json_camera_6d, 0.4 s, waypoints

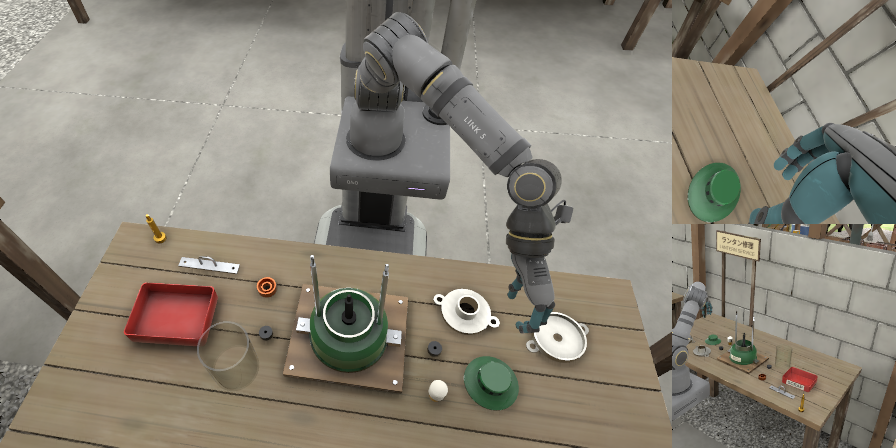R 299 141 717, -8 63 78, 15 78 -61, 40, tips 13 8 105, 18 62 106, 4 61 105. Base. Camera 868, -2 -60 -80
{"arm": {"position": [0.299, 0.141, 0.717], "rotation": [0.985, -0.073, 0.155, 0.154, 0.777, -0.611], "gripper": 0.040, "thumb": [0.013, 0.008, 0.105], "index": [0.018, 0.062, 0.106], "middle": [0.004, 0.061, 0.105]}, "base": [0.000, 0.000, 0.000]}

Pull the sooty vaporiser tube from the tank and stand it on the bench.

{"arm": {"position": [0.184, 0.094, 0.654], "rotation": [0.998, -0.007, 0.055, 0.039, 0.790, -0.611], "gripper": 0.028, "thumb": [0.013, 0.017, 0.105], "index": [0.018, 0.058, 0.106], "middle": [0.004, 0.058, 0.105]}, "base": [0.000, 0.000, 0.000]}
